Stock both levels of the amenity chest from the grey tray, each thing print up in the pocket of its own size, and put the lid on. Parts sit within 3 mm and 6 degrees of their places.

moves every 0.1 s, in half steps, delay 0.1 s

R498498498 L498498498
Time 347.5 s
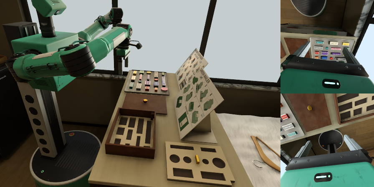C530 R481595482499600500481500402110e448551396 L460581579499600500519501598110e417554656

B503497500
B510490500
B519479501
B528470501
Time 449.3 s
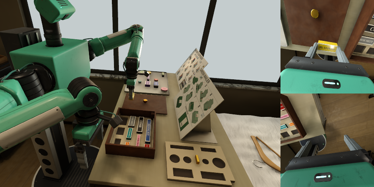C530 R468611347500600500482500402110e392576296 L492639480499600501491501400062e499555568

L485494390e553488379
L485494390e545494381
L483494390e535492379
L481494392e525496379
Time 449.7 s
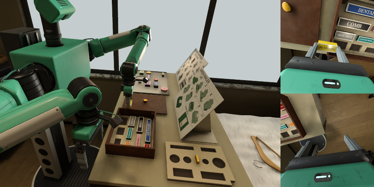C530 R468611347500600500482500402110e392575296 L489638456499600501491501400062e509553542

L481494392498500498500
L481494392
L481496394
L479496392
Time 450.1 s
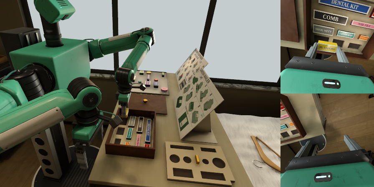C530 R468611347500600501482500402110e392576296 L486637435500600501491500400062e512553523

L477496393
L477498395
L480504406
L482508422
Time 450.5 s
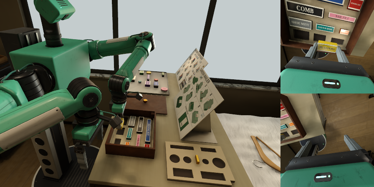C530 R468611347500600501482500402110e393576296 L481637412499600501491501400062e510555499

L487510448e485508442
L491512470
L496508488
hold
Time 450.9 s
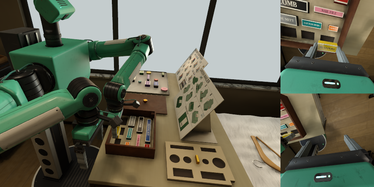C530 R468611347500600501482501402110e393575296 L479640401500600500491500400062e507557486

L500498502
hold
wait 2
L498500504
L498500506
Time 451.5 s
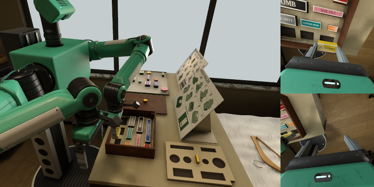C530 R468611347500600501482501402110e393575296 L479640401500600500491500400062e507557486

hold
hold
hold
L498522502
L498548502498502502500
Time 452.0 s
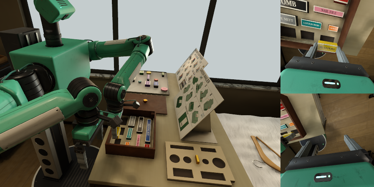C530 R468611347500600501482501402110e393575296 L479640401500600500491500400062e507558486

L500560502
L500556502
L498544502
L498530502
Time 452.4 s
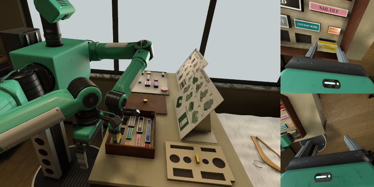C530 R468611347500600501482501402110e393575296 L479653401498600499491499400062e508566485

L498520502
L498512502
L498506502
hold
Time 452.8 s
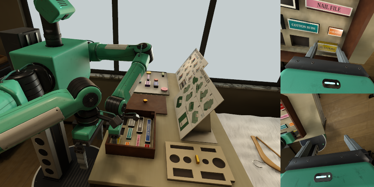C530 R468611347500600501482501402110e393575296 L479657401499600499491499400062e508568484

hold
L498498502500500500510
L498498502500500500506
hold
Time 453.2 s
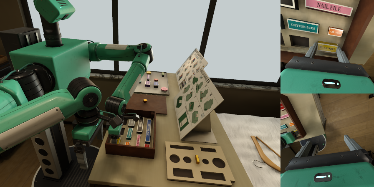C530 R468611347500600501482501402110e393575296 L479657401499600499491499400072e508568484

hold
hold
hold
L500474502
L500446504
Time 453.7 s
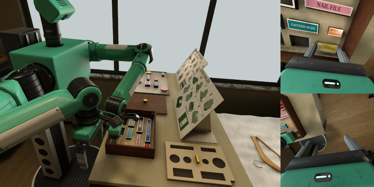C530 R468611347500600501482501402110e393575296 L478657401498600499491499400068e508568484

L500424520
L501420540
L508440572
L510468598
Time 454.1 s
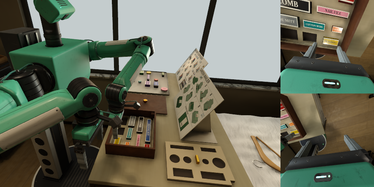C530 R468611347500600501482501402110e393575296 L480641409499600499491499400068e510557494

L513488612
L513496614502498500506
L513500612
L513500612e499492606
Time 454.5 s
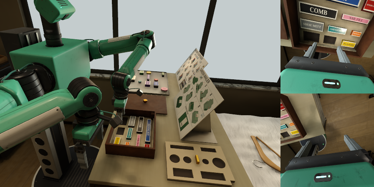C530 R468611347500600501482501402110e393575296 L482639430499600499491499400068e512555511

L513500614e493492612
L513500612e487496616
L513502612e479502617
L513502612e471504621
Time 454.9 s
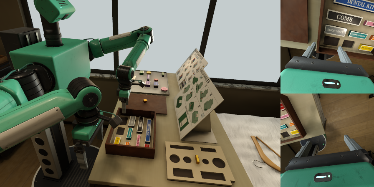C530 R468611347500600501482501402110e392576296 L486640457499600499491499400074e509554542

L515500612e461504621
L513500612e453510621
L513502612e443512623
L513502612e433518620
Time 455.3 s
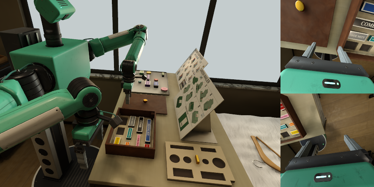C530 R468611347500600501482501402110e392575296 L489640480499600499491499400074e499555569

L513502612e423522614
L513500612e413526610
L515500612e402532606
L513502612e396536596
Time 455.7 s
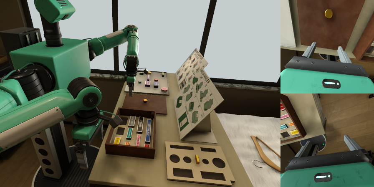C530 R468611347500600501482501402110e392576296 L492640501499600499491499400074e485559588

L513502610e394540585
L515500610e390546577
L515500610e389550565
L515502610
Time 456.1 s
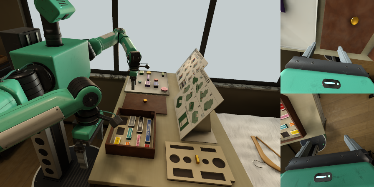C530 R468611347500600501482501402110e392575296 L496641528499600499491499400074e455571611

L515502612
L515500612
L515500612500498500500
L517500612e426544510
